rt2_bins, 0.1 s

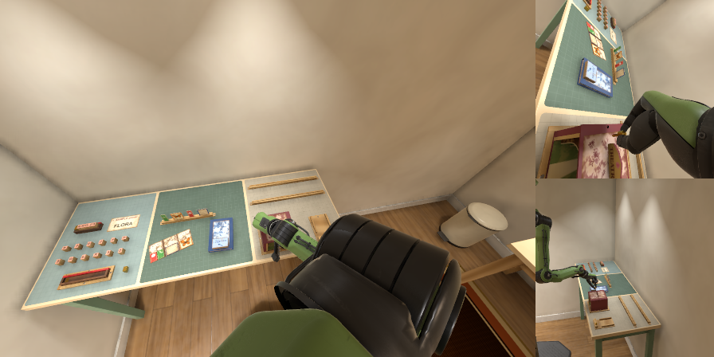R 386 -306 151, 18 -42 -89, 95 32 4, 1, tips 15 36 124, 16 58 125, 7 45 62, -10 43 56. Base. Head -43 49. Camera 107 -52 886, 48 -45 -76, -68 -73 0

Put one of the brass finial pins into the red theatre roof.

0 132 130 126 130 131 125 255 128 128 128 128 128 128 128 128 128 128 128 128 128 128 128 128 128
